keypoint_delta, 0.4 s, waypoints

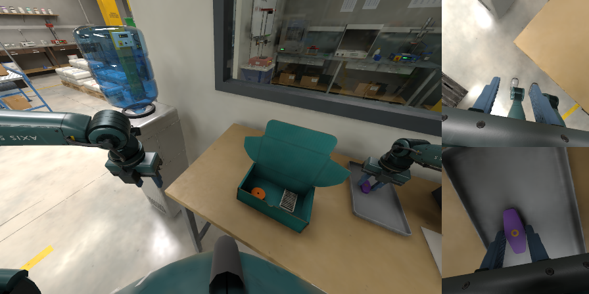R 596 502 360, 6 100 8, 79 0 -61, 33. L -213 364 267, 0 99 14, 100 1 -3, 50. Base. Head 2 40. Camera 526, 0 64 77, 100 0 0

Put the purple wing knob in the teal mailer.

R493436495506501497496501505 B500500500 E500500
